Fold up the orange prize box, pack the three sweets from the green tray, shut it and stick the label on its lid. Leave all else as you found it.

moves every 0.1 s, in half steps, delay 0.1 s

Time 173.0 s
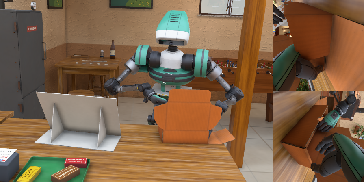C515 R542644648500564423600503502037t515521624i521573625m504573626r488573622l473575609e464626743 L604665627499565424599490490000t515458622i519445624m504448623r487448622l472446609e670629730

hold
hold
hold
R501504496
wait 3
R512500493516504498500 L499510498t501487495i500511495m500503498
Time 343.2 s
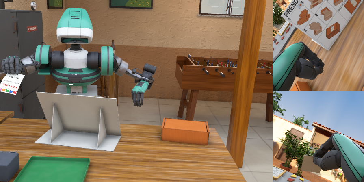C515 R370570574531542414498410456000t515539624i521548625m504553625r487554621l472549609e297605681 L506628660500600500557501582000t514461624i522452625m505451625r488449622l473447609e521617753

R500500500498500500500
hold
R498500500500500500500
R500498500
hold
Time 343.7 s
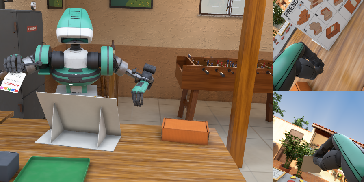C515 R370569575531541414498410456000t515539624i521548625m504553625r487554621l472549609e298605680 L506628660500600500557501582000t514461624i522452625m505451625r488449622l473447609e521617753

hold
B500502499
B499506499
B498511498
B498515497
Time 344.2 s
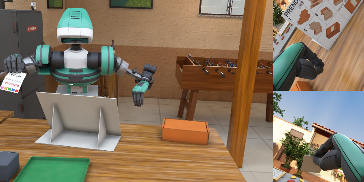C515 R371570575531541414498410456000t515539624i521548625m504553625r487554621l472549609e299605680 L507628660500600500557500582000t514461624i522452625m505451625r488449622l473447609e522617753

B497519496
B496523496
B496526495
B496530494
B495534493
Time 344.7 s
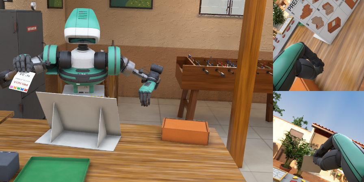C515 R380569579529541414497410456000t515539624i521548625m504553625r487554621l472549609e308605685 L518628662500600500558501581000t514461624i522452625m505451625r488449622l473447609e533617755

B495538493
B494541492
B494544491
Rt503507497i500495498m500498499 B493546491
B493549491
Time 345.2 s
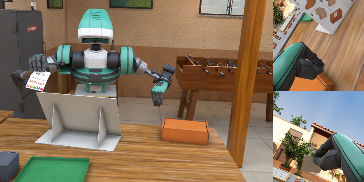C515 R397569586527541413496410457000t515539624i521548625m504553625r487554621l472549609e327605694 L537628664500600500561501579000t514461624i522452625m505451625r488449622l473447609e554617757

B492551490
B492553489
B492555489
B492557489
B492557489
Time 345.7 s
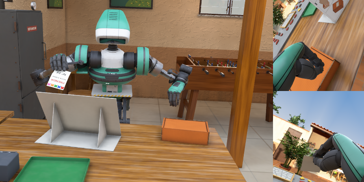C515 R418569594523541412494410457000t515537624i521547625m504553625r487554621l472549609e353605704 L561628667500600500564501577000t514461624i522452625m505451625r488449622l473447609e581617758

B492558489
B492558489
B492559489
B492559489
B492558488
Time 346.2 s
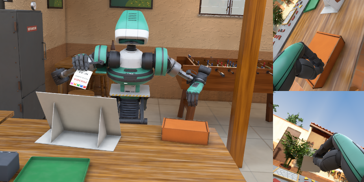C515 R443569602519541411493410457000t515537624i521547625m504553625r487554621l472549609e382605714 L589628668500600500567501574000t514461624i522452625m505451625r488449622l473447609e613617759

B492557488
B492556489
B492554490
B492553490
B493551490
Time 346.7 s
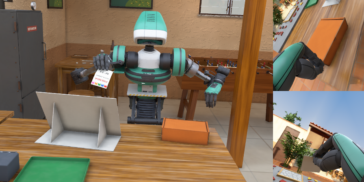C515 R467569608516541410491410457000t515537624i521547625m504553625r487554621l472549609e411605724 L616628669499600500570501571000t514461624i522452625m505451625r488449622l473447609e643617758

B493548490
B493546491
B494543492
B494540492
B494537493
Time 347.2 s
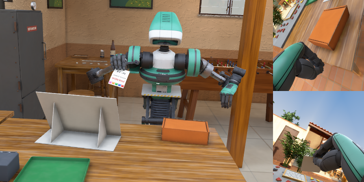C515 R487569613512541410489410458000t515537624i521547625m504553625r487554621l472549609e435605730 L638628668499600500573501569000t514461624i522452625m505451625r488449622l473447609e669617756

B495534494
B496529494
B496525495
B497522496
B498518496
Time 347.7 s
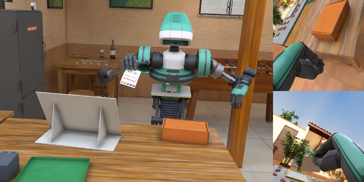C515 R500569615510541409488410458000t515537624i521547625m504553625r487554621l472549609e452605734 L652629667499600500574501567000t514461624i522451625m505451625r488449622l473447609e686617755

B498514497
B498510498
hold
B500501500
hold
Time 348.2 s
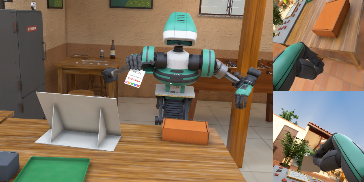C515 R505569616509541409488410458000t515537624i521547625m504553625r487554621l472549609e458605736 L657629667499600500575501567000t514461624i522451625m505451625r488449622l473447609e693617754

hold
hold
hold
hold
Li500499500
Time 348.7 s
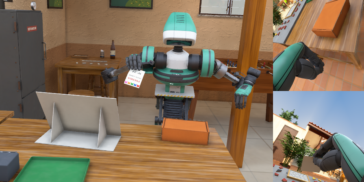C515 R504569616510541409488410458000t515537624i521547625m504553625r487554621l472549609e458605736 L657628667499600500575501567000t514461624i522451625m505451625r488449622l473447609e693617754

hold
hold
hold
R540510514498498500500
R579522528498494500500
R598526532498492500500
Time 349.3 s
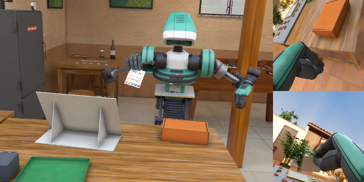C515 R507570617510541409488410458000t515538624i521547625m504553625r487554621l472549609e459606735 L656628667500600500575501567000t514461624i521452625m505451625r488449622l473447609e693617754

R596526532496492500500e528532483 L496500496
R594526533496492500500e530532483 L465502475500502500500
R594528533498492500500e536534480 L435506452500504500500
R590534531498494500500e538536482 L422508444500506500500
R585536529496494500500 L422508444i500498500e505458431
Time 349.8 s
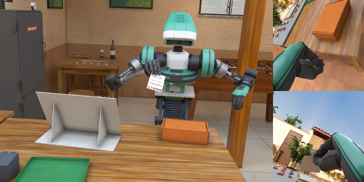C515 R534578626516538409492409460000t515538624i521547625m504553625r487554621l472549609e467616731 L649629662500600500576500566000t514461624i521452625m505451625r488449622l473447609e695612749

R580544532496494500500 L426508443498504502500e482496425
R576552532498496500500 L424506444496504502500e460530420
R570562531498496500500 L420504442496504500500
R562574532498496500500 L418506442498504500500
R554582533496498500500 L417506440498504500500
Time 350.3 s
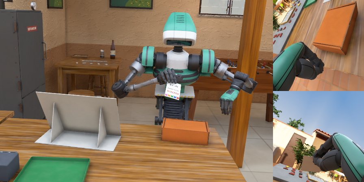C515 R555591635520536409494408462000t515538624i521547625m504553625r487554621l472549609e479628729 L629632646500600500578500563000t514461624i521452625m505451625r488449622l473447609e688612728

R549584531e529540529 L417504440498504500500
R547586529498500500500e525534528 L420504442498504500500
R545586531496500502500e527532529 L422506444498504500500
R545590531e529532529 L446506461498504500500
R543586530498498500500e529528525 L476500486i501498500
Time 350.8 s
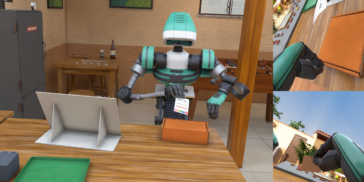C515 R569614643520533408495406465000t515538624i521547625m504553625r487554621l472549609e487639737 L608634630500600501580499560000t514461624i521452625m505451625r488449622l473447609e669617708

R530556521e520518514
R513520509498500500500e509506505
R502502502
L500500498
hold
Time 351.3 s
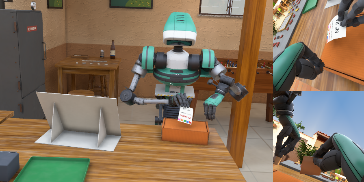C515 R576626648520531407495406467000t515538624i521547625m504553625r487554621l472549609e492643741 L605634629500600500581500559000t514461624i522452625m505451625r488449622l473447609e667617706

R500500500 L498500500
R500512502499500494500 L466500502i500498500
R500530504499500486500 L426500504
R499540506498500484500 L404500504
R499540508499500486500 L400502504
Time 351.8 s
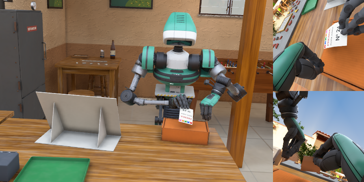C515 R576630648522530407490406467000t515538624i521547625m504553625r487554621l472549609e493644742 L598635629500600500581500559000t514461624i522452625m505451625r488449622l473447609e663618704

R501538512499500492500 L408516505
R504536518 L418534508
R504534518 L446530508498500502500
R502534516500500502500
R501524510
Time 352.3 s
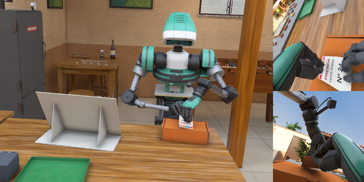C515 R576640652524528407484407468000t515538624i521547625m504553625r487554621l472549609e494646746 L575641630500600500581499559000t514461624i522452625m505451625r488449622l473447609e650620699

R502510504
L500500500
hold
hold
R502494500500508500500
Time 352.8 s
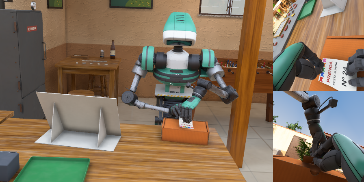C515 R576643653523528407485407468000t515538624i521547625m504553625r487554621l472549609e494646747 L575641630500600500581500559000t514461624i522452625m505451625r488449622l473447609e650620699

R508492499500516500500
R512496501500520500500
R512502501500520500500
R508504501500514500500
hold
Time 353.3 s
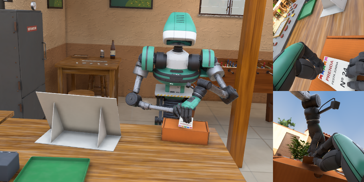C515 R578643653511528405481407470000t515538624i521547625m504553625r487554621l472549609e502649747 L575641630500600500581500559000t514461624i522452625m505451625r488449622l473447609e650620699

hold
L500514500
L500530500
L500534500
R500498500t503507498i499497499 L500526500
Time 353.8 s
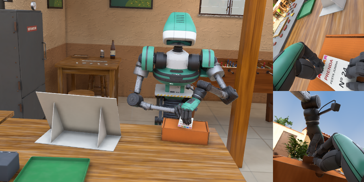C515 R578643653509528404480407471000t515538624i521547625m504553625r487554621l472549609e504650747 L575644630500600500581500559000t514461624i522452625m505451625r488449622l473447609e650622700

R500496500t501502500i500499500m500499500 L500514502
Rt500499500i500501500m500501500r500501500
Rt500498500i500501500m500502500r500502500l500502500 L500502500t502485494i499505497m500503498
R500498500t500498500i500502501m500503500r500503500l500503500 Lt504473487i499511494m500507496
Rt500498499i500504501m500504500r500503500l500504500 Lt505467483i498515492m500508496
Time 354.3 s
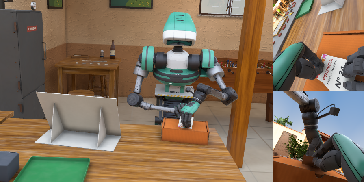C515 R578643653509528404480407471000t515536624i521547625m504553625r487555621l472549609e504649747 L575648630500600500581500559000t513460623i521452625m505451625r488449622l473447609e650623701

Rt500495499i500506500m500507500r500506500l500506500
Rt500491500i500516501m500508500r500507501l500512500 Li496510494m501508496
Rt500491500i500515501r500505501l500510500 Li498513493
Rt501492501i500511501 Lt507475486
Rl500505500 Lt507474486
